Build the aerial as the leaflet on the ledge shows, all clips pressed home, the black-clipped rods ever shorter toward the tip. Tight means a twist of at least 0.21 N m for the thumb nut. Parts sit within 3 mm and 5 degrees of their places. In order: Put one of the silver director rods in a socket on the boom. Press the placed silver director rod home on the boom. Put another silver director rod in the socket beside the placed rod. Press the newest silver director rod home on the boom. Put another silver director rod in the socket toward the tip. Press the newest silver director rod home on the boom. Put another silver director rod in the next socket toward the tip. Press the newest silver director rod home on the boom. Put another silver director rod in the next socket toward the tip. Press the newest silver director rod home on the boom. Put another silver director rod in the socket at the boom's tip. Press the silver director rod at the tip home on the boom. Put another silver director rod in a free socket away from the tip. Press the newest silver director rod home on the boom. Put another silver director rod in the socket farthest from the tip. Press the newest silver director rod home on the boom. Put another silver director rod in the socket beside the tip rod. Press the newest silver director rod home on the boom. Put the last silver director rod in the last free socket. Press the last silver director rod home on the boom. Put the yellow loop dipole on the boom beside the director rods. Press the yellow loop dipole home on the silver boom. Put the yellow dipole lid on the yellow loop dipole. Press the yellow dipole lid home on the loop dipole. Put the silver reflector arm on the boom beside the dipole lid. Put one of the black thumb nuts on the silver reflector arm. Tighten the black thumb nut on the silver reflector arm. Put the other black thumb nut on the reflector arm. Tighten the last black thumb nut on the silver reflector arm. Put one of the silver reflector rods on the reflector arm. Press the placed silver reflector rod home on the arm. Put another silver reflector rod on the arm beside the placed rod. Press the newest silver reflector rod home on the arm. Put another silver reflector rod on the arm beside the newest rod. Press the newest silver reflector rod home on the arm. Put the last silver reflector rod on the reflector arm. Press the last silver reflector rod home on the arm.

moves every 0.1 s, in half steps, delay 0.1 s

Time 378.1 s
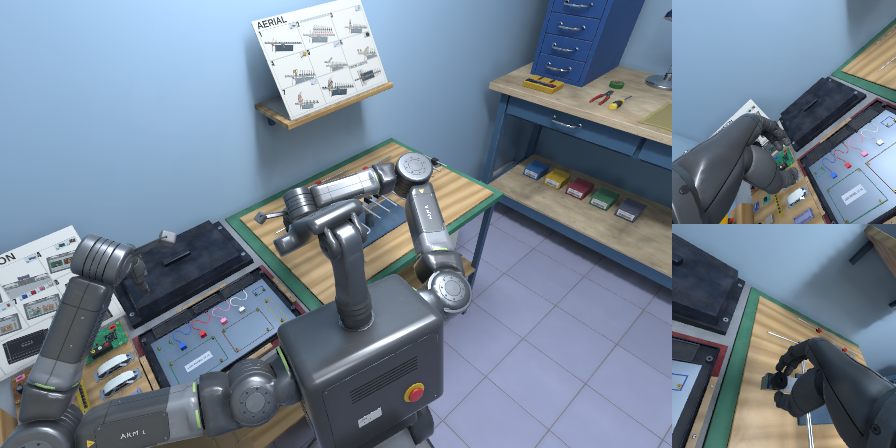C541 R455694463500600500469500595031t510524624i525569625m507571626r490540558l478540553e539645463 L384653388495600509553510416035t515478624i523428625m506428625r490460566l479461560e372658311

Rt503499500r500500503l501499503
R502492500t502500500r500500502
R502484500m499499500r500500502
R504470498r500500502l500500502
R504460498
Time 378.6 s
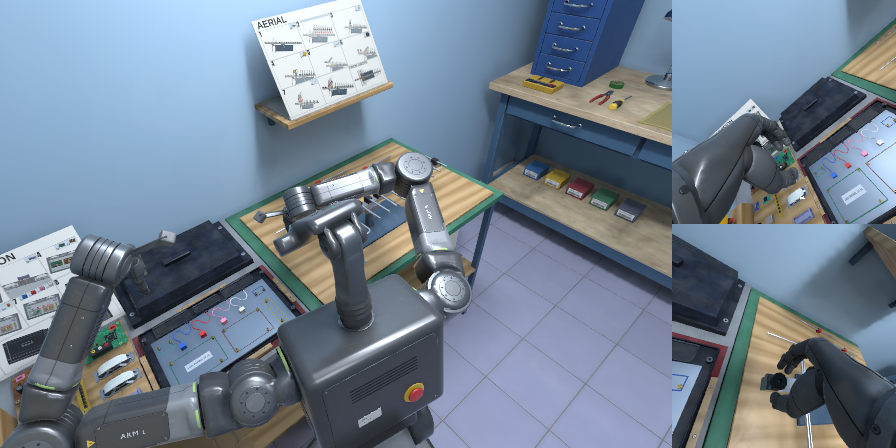C541 R455693463500600500469500595036t515522624i524572625m507572626r490540564l479539557e539644462 L384653388495600508553510416035t515478624i523428625m506428625r490460566l479461560e372658311

R502454500r500501502e502472488
R502456500l500500501e502476490
R502460498e500482492
R502468498
R504480500
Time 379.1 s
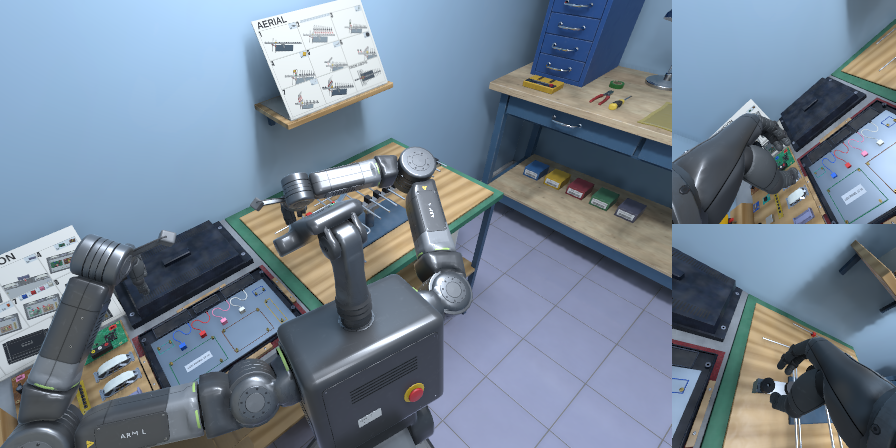C541 R455683463500600500469500595035t515522624i524572625m506572626r490540566l479539559e540639460 L384653388495600509553510416035t515478624i523428625m506428625r490460566l479461560e372658310

R504490500
hold
hold
hold
B500496506
B499487518
